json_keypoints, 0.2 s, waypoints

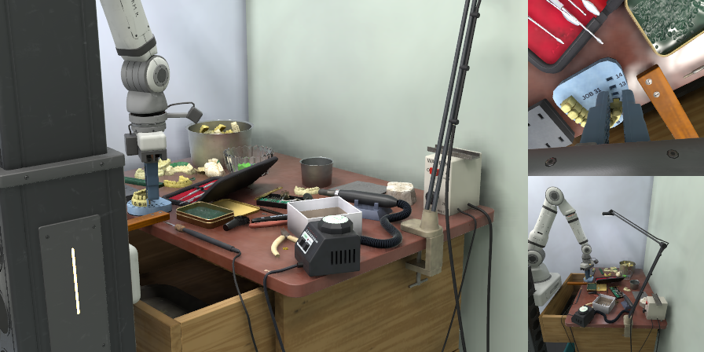R 184 -315 43, 1 0 -100, -94 34 -1, 12. Base. Camera -1097 339 469, 78 -56 -27, -58 -81 -2
{"arm": {"points": [183.5, -315.2, 163.0, 199.0, -320.7, 43.0, 169.4, -309.8, 42.9]}, "base": [0.0, 0.0, 0.000]}

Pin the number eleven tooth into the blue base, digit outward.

{"arm": {"points": [184.1, -314.5, 158.8, 194.5, -318.0, 38.8, 175.2, -310.9, 38.7]}, "base": [0.1, 0.0, 0.000]}
